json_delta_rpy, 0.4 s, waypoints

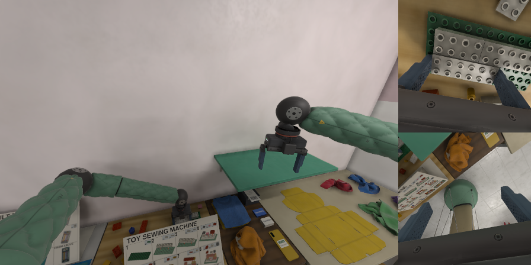R 608 -200 582, 0 0 -100, 0 -100 0, 110. L 728 228 30, 0 0 -100, 37 -93 0, 94. Base. Camera 154 15 874, 92 16 -35, 17 -99 0

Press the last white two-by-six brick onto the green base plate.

{"right": {"position": {"x": 1.1, "y": -0.1, "z": -0.4}}, "left": {"position": {"x": -0.5, "y": 0.1, "z": -19.6}, "rotation": {"roll": 0.0, "pitch": 0.1, "yaw": 0.0}, "grip": 0.75}}
